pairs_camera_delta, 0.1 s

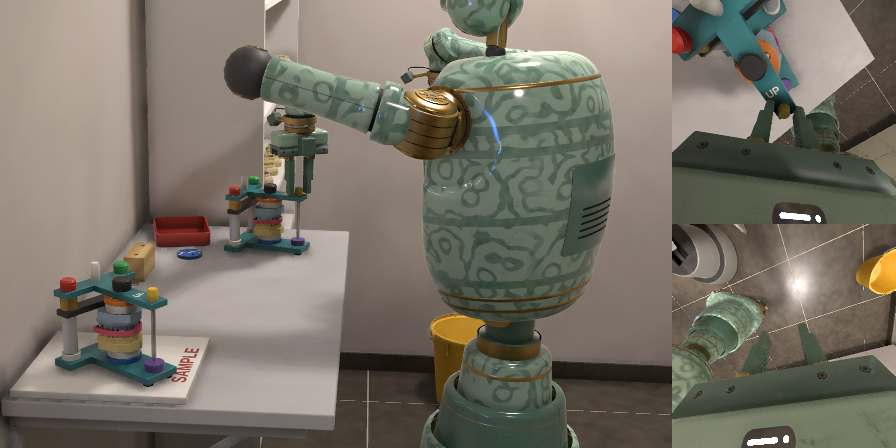R 245 -215 2388, -3 97 26, 16 -25 95, 40. L -77 -75 2055, -3 96 27, 88 -10 45, 27. Base. Camera 1486, 3 -96 -28

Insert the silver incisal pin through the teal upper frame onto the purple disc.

R: position x=+0 y=+0 z=+0 | L: rotation rx=+0.1 ry=+0.0 rz=+0.0 | base forward=+0 left=+0 turn_left=+0.0
